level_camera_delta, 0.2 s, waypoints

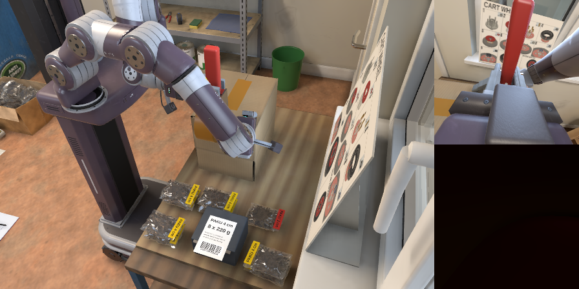R 52 688 762, 20 61 77, 14 -79 59, 94. L -29 510 734, 93 4 -36, -36 -2 -93, 27. Base. Camera 896, -4 69 72, 100 6 0

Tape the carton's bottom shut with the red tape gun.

R498511499495501503500 L506473512496499501491 B500500500
